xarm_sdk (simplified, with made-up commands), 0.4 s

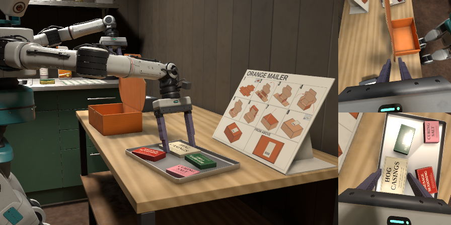R 506 -510 839, 0 -31 -95, -100 -2 0, 95. L 574 133 1065, -6 -47 -88, -99 11 1, 27. Base. Camera -113 -1413 1169, 53 83 -19, 84 -54 0
right.set_servo_cartesian([506.4, -509.6, 839.2, 180.0, -18.2, -89.0])
right.set_gripper_position(633)
left.set_servo_cartesian([574.0, 132.8, 1064.9, 179.2, -28.2, -96.0])
left.set_gripper_position(177)
base.move(0.0, 0.0, 0.0)

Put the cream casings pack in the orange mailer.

right.set_servo_cartesian([505.9, -510.5, 838.2, 179.9, -18.1, -89.0])
right.set_gripper_position(500)
left.set_servo_cartesian([574.2, 132.8, 1065.0, 179.3, -28.2, -96.0])
base.move(0.0, -0.1, 0.0)
